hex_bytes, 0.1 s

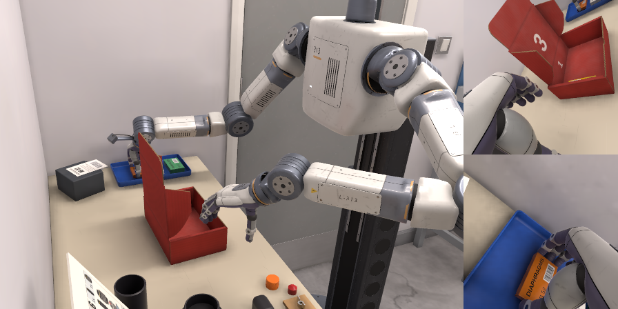R -329 690 1368, 0 100 0, -42 0 91, 66, tips 16 6 125, 21 87 125, 4 87 125, -13 86 122, -28 85 109. L 19 527 785, -15 98 10, 82 17 -55, 86, tips 15 4 125, 21 -97 125, 4 -97 125, -12 -98 122, -28 -98 106. Base. Camera 710, 2 41 91, 100 -4 0

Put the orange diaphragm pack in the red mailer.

8027FC7E980080080079E7F88147F38017D37FA80C7CE7F48008008008017E68038008008008008008001AA800800800800800800800800800800800800800800800800800800
